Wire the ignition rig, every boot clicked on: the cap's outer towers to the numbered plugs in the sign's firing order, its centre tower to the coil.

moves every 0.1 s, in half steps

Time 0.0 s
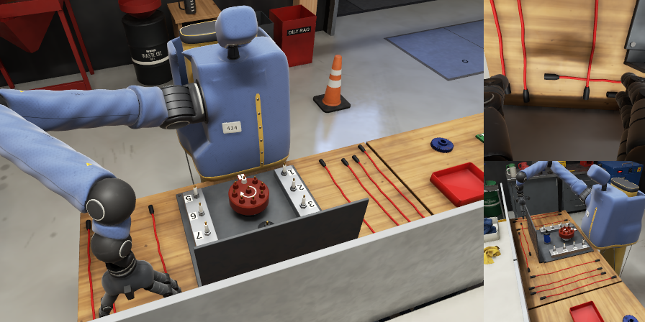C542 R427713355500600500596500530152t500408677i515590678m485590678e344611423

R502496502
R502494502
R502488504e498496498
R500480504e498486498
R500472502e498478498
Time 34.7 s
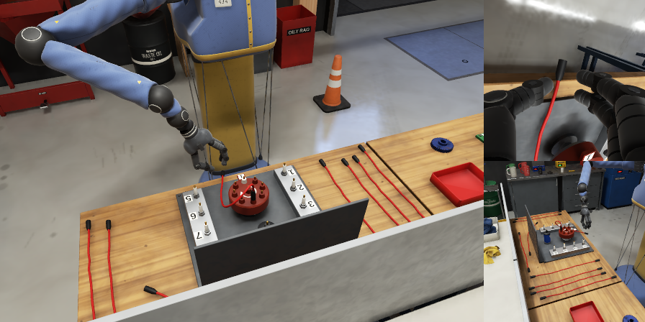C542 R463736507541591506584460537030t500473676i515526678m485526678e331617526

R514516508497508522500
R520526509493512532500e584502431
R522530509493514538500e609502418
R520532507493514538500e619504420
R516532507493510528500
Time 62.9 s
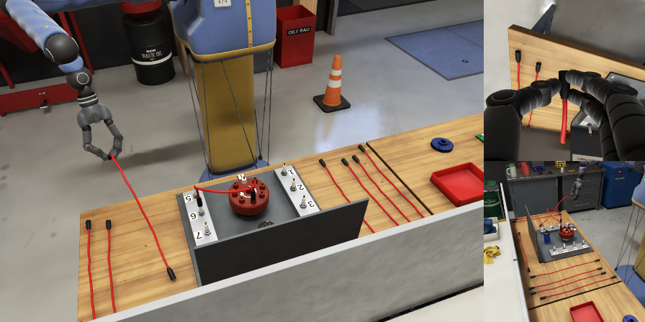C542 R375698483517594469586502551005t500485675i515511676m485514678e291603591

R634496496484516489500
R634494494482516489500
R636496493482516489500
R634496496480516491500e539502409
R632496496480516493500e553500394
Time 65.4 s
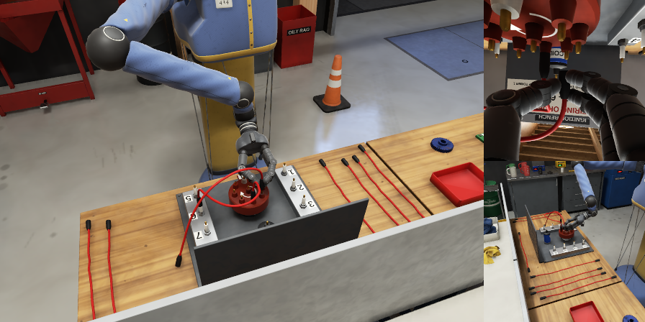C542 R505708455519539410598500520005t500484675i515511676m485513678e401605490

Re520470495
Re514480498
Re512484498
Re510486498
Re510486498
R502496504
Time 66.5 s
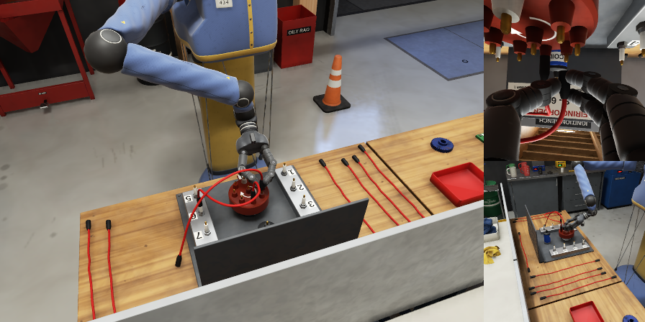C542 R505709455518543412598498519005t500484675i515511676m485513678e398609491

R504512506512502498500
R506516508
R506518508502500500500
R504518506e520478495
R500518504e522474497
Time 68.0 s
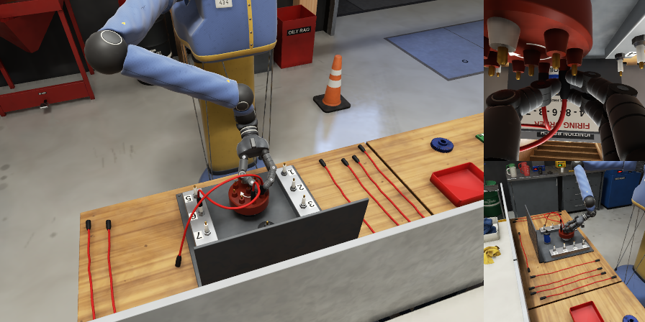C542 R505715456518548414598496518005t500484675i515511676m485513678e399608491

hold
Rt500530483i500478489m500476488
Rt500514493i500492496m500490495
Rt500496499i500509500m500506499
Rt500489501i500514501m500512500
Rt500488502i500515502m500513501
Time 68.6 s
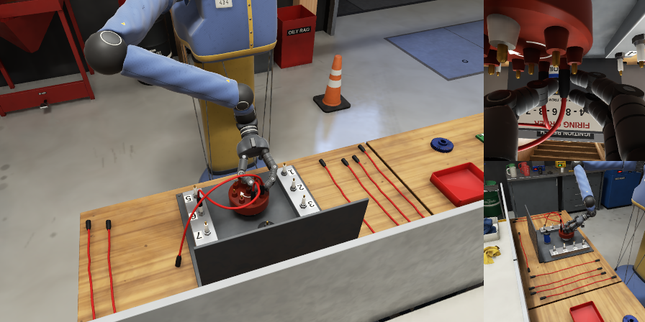C542 R505714456518548414598496518020t500478675i515520677m485521677e399608491

R502496506t500490502m500509501
Rt500497501i500504501m500503501
Ri500500501
Ri500499500m500499500e492500502
Re468522507
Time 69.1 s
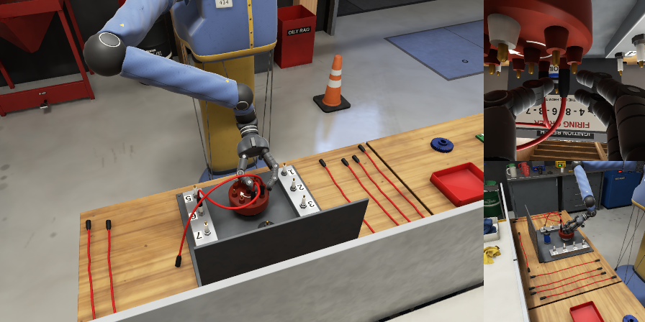C542 R505714456517548414598496517030t500474676i515526679m485526678e398610491

Re456536513
Re458530513
Re462524513
R506496506t500497501e468518513
Re470514511
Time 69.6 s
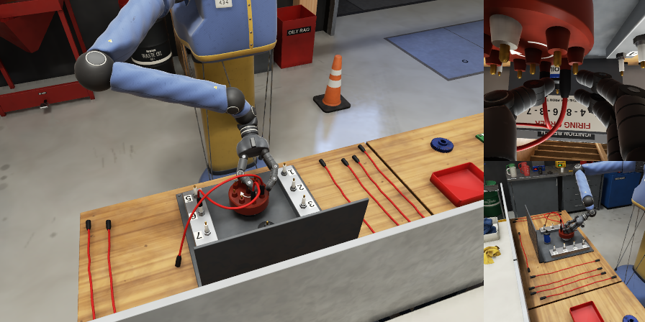C542 R505714456517549414598496517029t500475676i515526678m485526678e384625496

Rt500496501e474508511
Re476506509
Re480504509
Re480504509
R504494504t500497501e482504509
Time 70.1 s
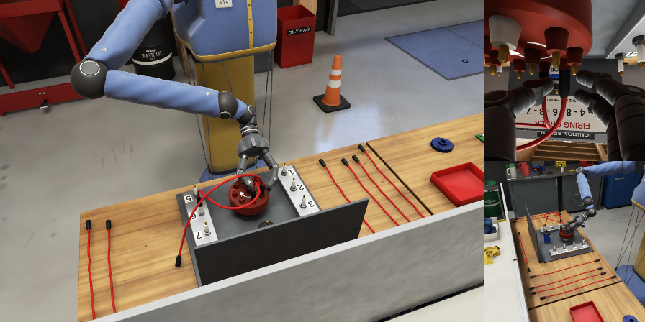C542 R505715456517549414598496517030t500473677i515526678m485526678e376634501

Re484506509
Re484508509
Re486510508
Rt500498500e488510508
R504496502e490516510
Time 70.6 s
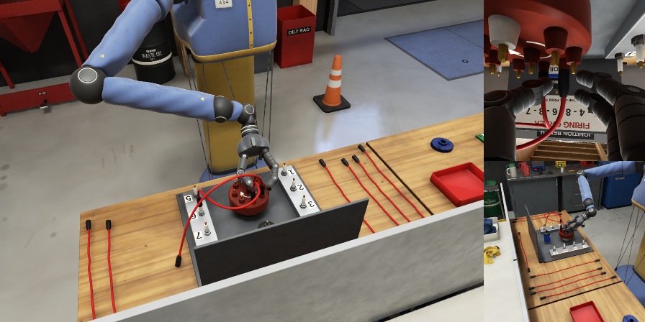C542 R505714456517549414598496517031t500472677i515526678m485526678e371642505

Re490516510
Re490516510
Rt500499500e492518510
Re492522512
Rt500501500e494524512
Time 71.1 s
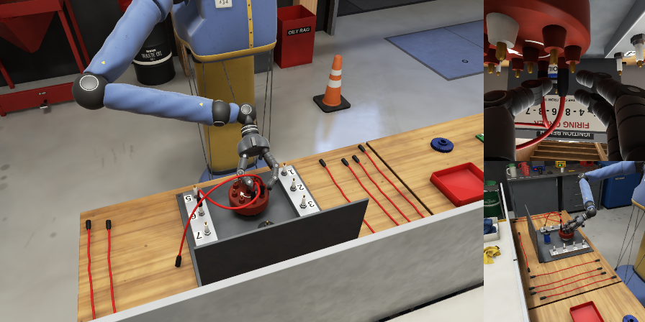C542 R505714456517549414598496517032t500471677i515526678m485526678e369650509

Re494528514
R502496502e497530516
Rt500501500e497534518
Re499536518
Re501540520
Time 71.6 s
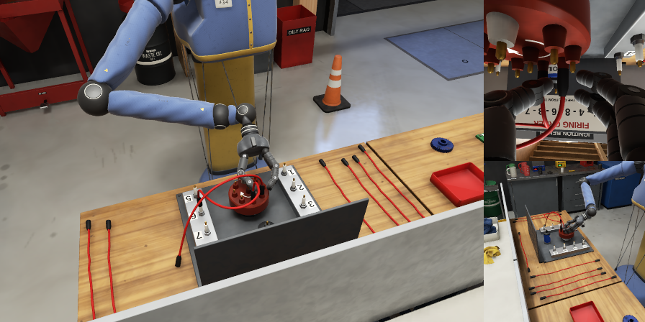C542 R505714456517549415598496518031t500473677i515526678m485526678e369659514

Re503542522
Re503544524
R500496502
R500494504
R500486508
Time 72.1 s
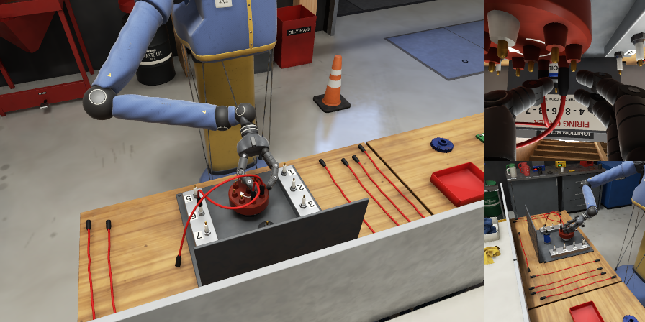C542 R505714456517548414598496518030t500473677i515526678m485526678e370666517

R500482514
R497472524
R493462536
R485452539496494498500
R473448533494486498500
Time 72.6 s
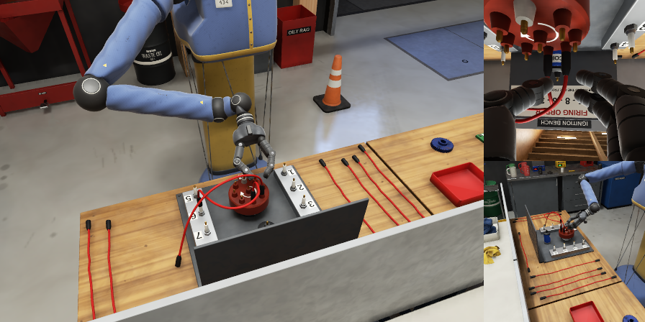C542 R502704462521546414598496521030t500473677i515526678m485526678e369653511

R461448519492480498500e388524574
R452452504490476498500
R450454494488472496500
R447458486486468496500
R447454474486464494500
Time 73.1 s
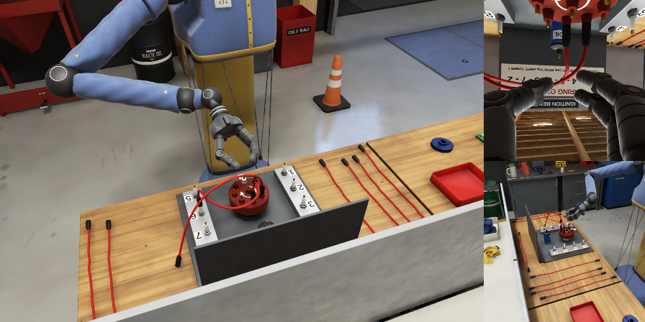C542 R491693461539538416591497541030t500473677i515526678m485526678e339650529

R443454466486462492500
R437452460486460492500
R431448456484458493500
R424448452484456491500
R422460449486454490500
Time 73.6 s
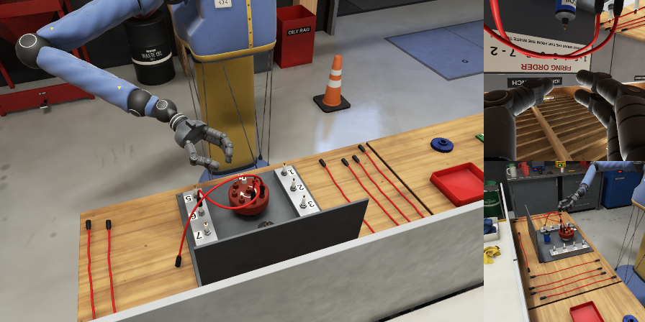C542 R474679450569523432570500571030t500473677i515526678m485526678e315630547

R418472443488456494500
R416494437492458498500
R414518429494462502500e498484498
R414542427498466506500
R418556427498470512500
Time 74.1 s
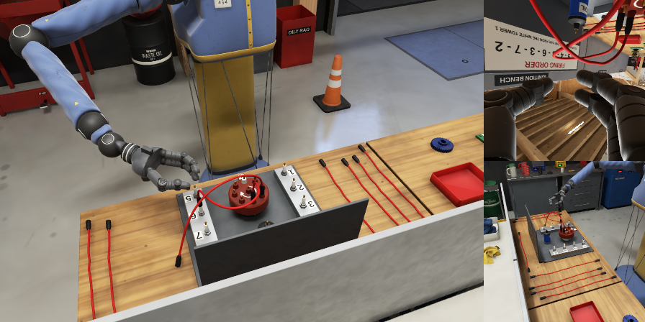C542 R449683431591520463537505593030t500473677i515526678m485526678e311623550

R418566427500472514500
R420568427500474514500
R426574430499472516500
R434582438497470520500
R446584446497470522500e595492401
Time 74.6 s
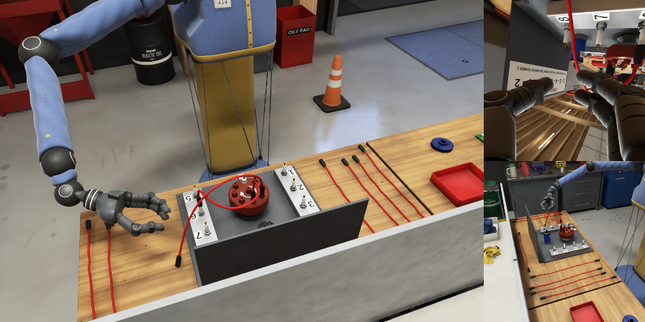C542 R429702414594531486512510599030t500473677i515526678m485526678e325627534

R459588457495470524500
R475588469493472526500
R491588480493474526500
R506578488493478522500
R516562495495484516500
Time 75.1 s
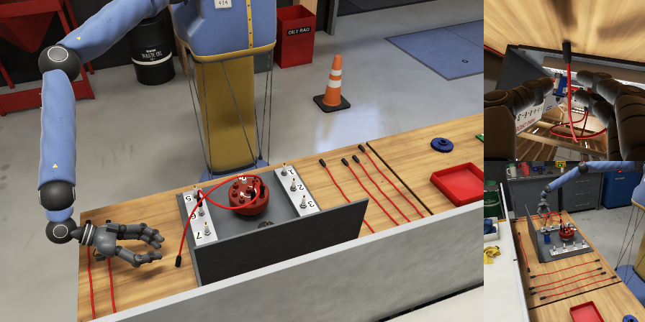C542 R423727405587549507484515598030t500473677i515526678m485526678e352626512

R518542501496492510500
R516522503
R512510506500500502500
hold
hold
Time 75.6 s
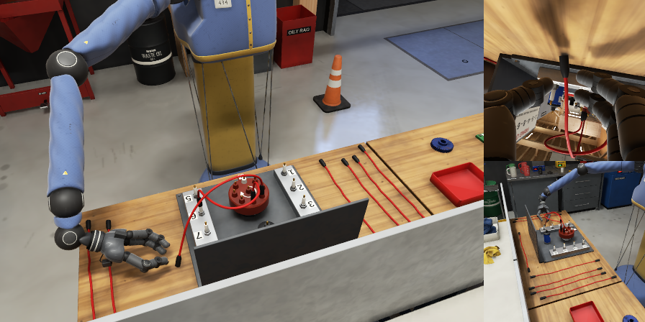C542 R426734405585552510480515597030t500473677i515526678m485526678e358628508

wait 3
R500494504
hold
R502494504
hold
hold
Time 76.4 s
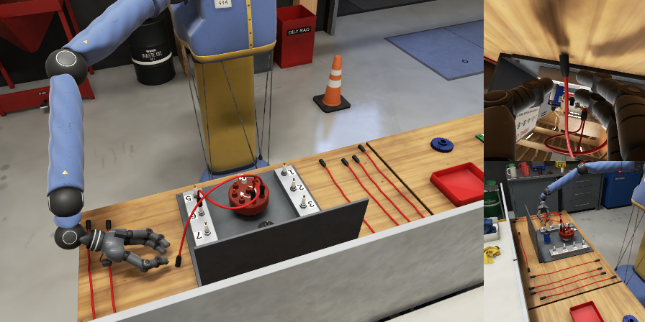C542 R426733405585552509480515597030t500473677i515526678m485526678e358627509

R508502504500500502500
R516508503502498504500
R528516503504498506500
R536524503506498508500
R534528505504498506500
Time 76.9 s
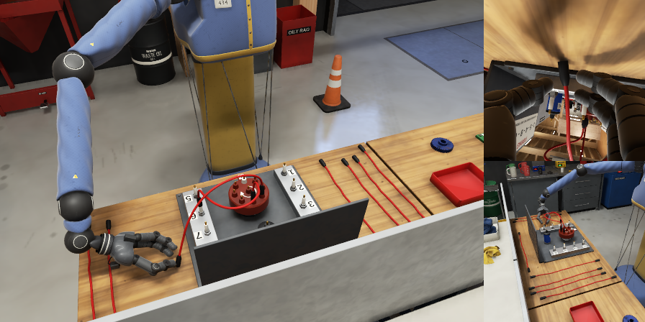C542 R432739405582556513478511597030t500473677i515526678m485526678e364629506

R530522505502498504500
R518514505
R510506504
hold
R504498504
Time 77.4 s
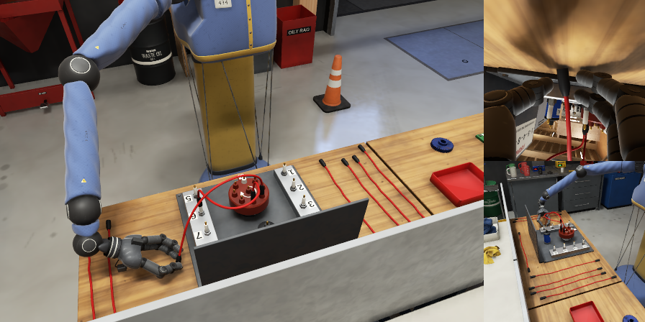C542 R435742406581556514477510597030t500473677i515525678m485526678e368631504

hold
hold
R506498504t500504500i500496500m500495500
R508498506t500505500i500495500
Rt500505500m500495500
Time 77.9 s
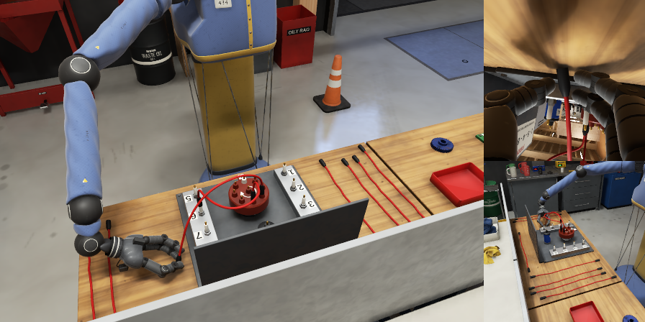C542 R436742406581556514477509597022t500477677i515522678m485522678e368631504

Rt500505500i500496500m500494500
Rt500505500i500496500m500495500
Rt500505500i500496500m500494500
Rt500505500i500496500m500494500
Rt500501500i500496500m500498500
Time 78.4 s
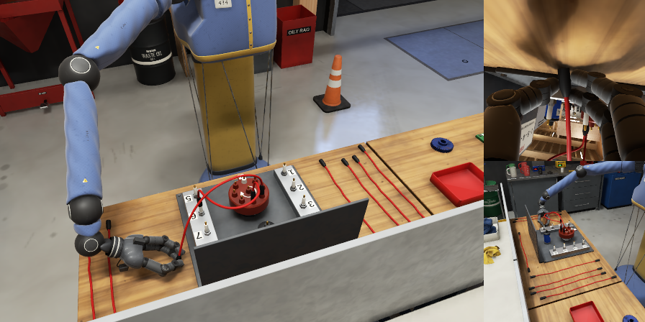C542 R436742406581556514477510597011t500483677i515517678m485515679e368631504

Rt500499499i500495500m500500499
Rt500507497i500496498m500493497
Rt500522490i500486494m500482493
Rt500534482i500477488m500473487
R502490502t500529485i500479491m500477490
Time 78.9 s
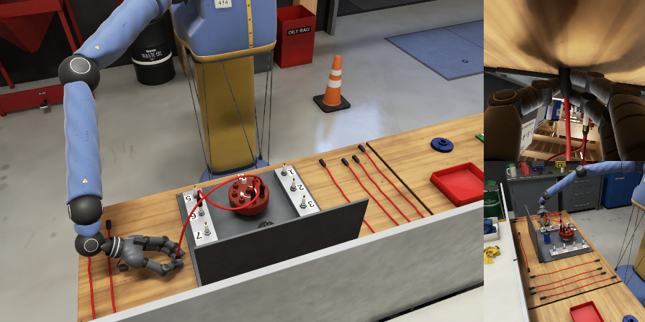C542 R436742406581556514477510597006t500485676i515515677m485512677e368631504

R502484502t500525487i500482492m500481491
R510470502500506498500t500523488m500482492
R522456503502510494500
R536440505504516490500
R552428506504522486500
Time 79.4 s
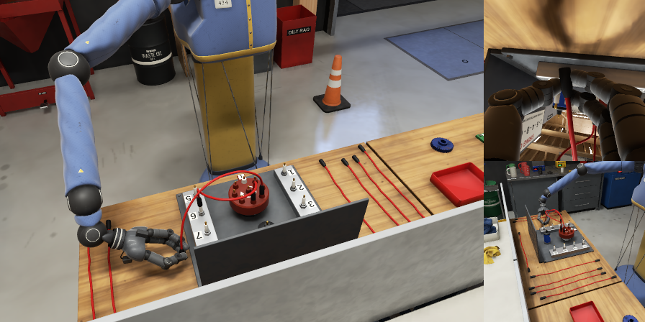C542 R441734406585553508485509598004t500487675i515516677m485511677e360628507

R562418504505524482500t500525487i500480491m500481491
R570416502507520480500t500528484i500477489m500478489
R568426504509514484500t500531482i500474488m500476488
R562442506510510488500t500533480i500473487m500474486
R548462504506506496500t500532481m500475487
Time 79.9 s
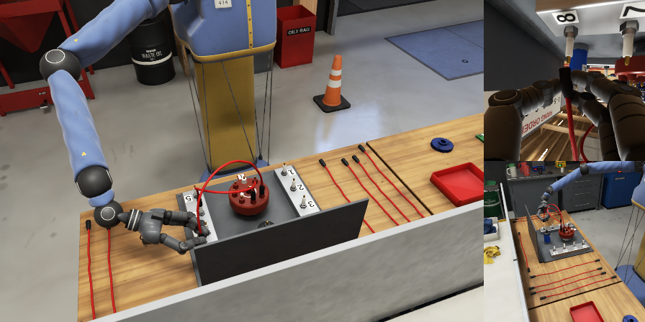C542 R460714406591540497502502600003t500487675i515516677m485509677e350630514

R534482507504504502500
R522492509t500528485i500476490m500479490
R514496510502502504500t500523488i500480492m500484492
R506498506i500481492
Rt500523489
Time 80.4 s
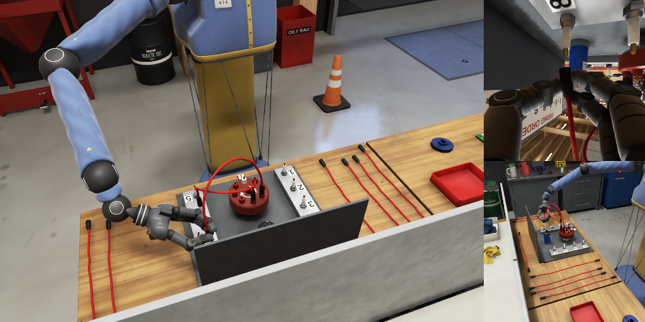C542 R464713407590543496504500600003t500487675i515517677m485509676e350629514

hold
hold
hold
hold
hold
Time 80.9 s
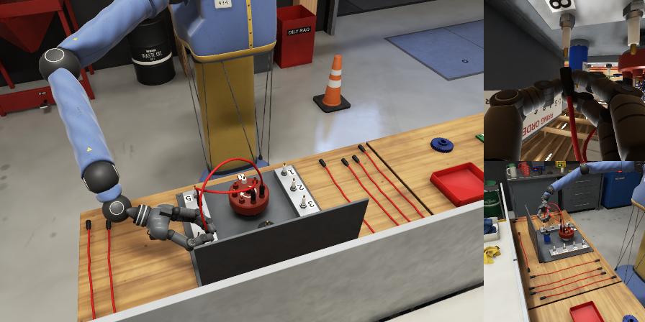C542 R464713407590543496504500600001t500489675i515518678m485506675e350629514

hold
hold
Ri500477491m500491496
hold
hold
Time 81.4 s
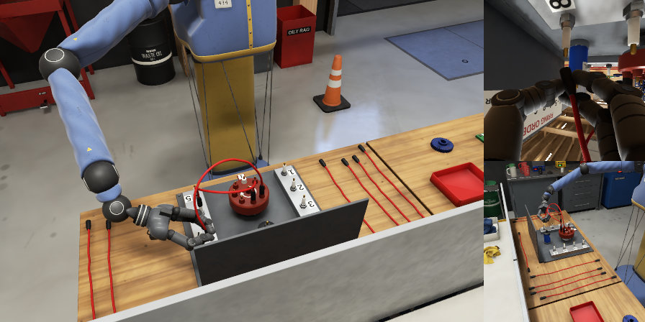C542 R464713407590543496504500600000t500491674i515519678m485502673e350629514

hold
hold
hold
hold
hold
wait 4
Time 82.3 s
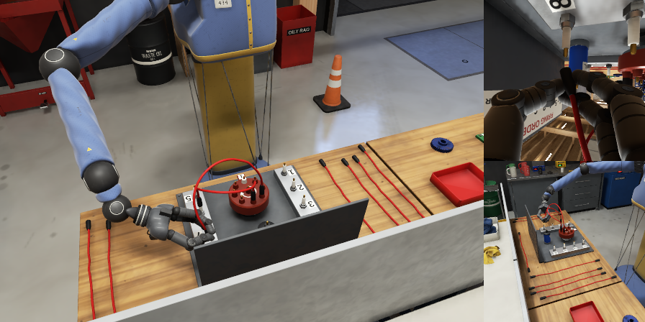C542 R464713407590543496504500600000t500491674i515519678m485502673e350629514

hold
hold
hold
hold
hold
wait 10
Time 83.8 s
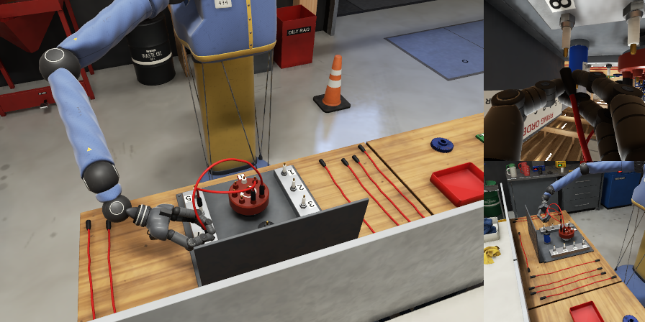C542 R464713407590543496504500600000t500491674i515519678m485501673e350629514

hold
hold
hold
hold
hold
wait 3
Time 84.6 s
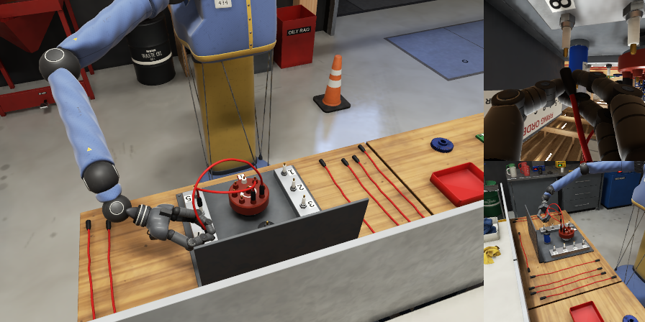C542 R464713407590543496504500600000t500491674i515519678m485501673e350629514

hold
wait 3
R502494502504500506500
R504494500511500516500
R510494498519500529500t500522488i500475490m500490495
R512494496527500539500
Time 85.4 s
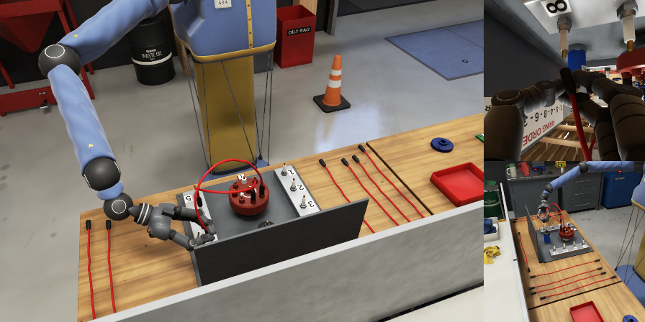C542 R464713407585553500505493600000t500491674i515519678m485501673e354623510

R512492494532500545500t500525485i500473488m500488494
R510494494532498545500t500528482i500470486m500485492
R508492494523498535500t500530481i500469485m500484491
R506492496515500524500
R500494502508500514500t500527484i500470487m500486493
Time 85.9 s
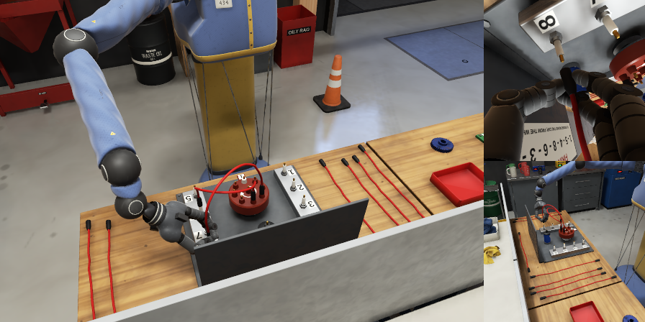C542 R466713405565575514511472595000t500491674i515519678m485500673e376608498

Rt500524486i500473488m500489494
Rt500519490i500477491m500493497
Rt500514493i500481493m500497499
Rt500511495i500484494m500499500
hold
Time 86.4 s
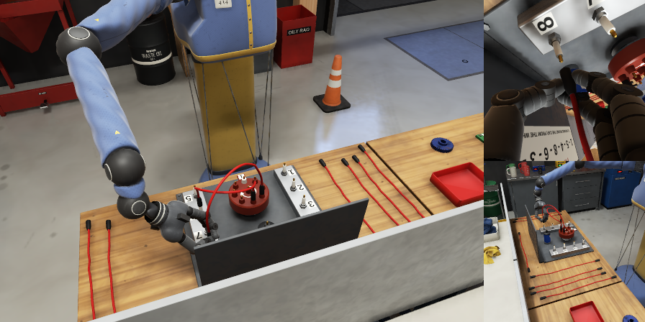C542 R466713405563576516511471595000t500490674i515519678m485501674e379607496

hold
hold
hold
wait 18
R502500504500500502500
R502506502500500504500
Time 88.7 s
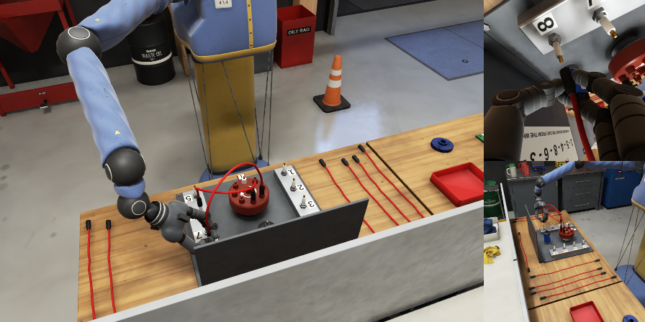C542 R466713405562577516511471595000t500490675i515519678m485501674e379606496

R504514502500500506500
R504518502500500508500
R504520504
R502520504
R500520504
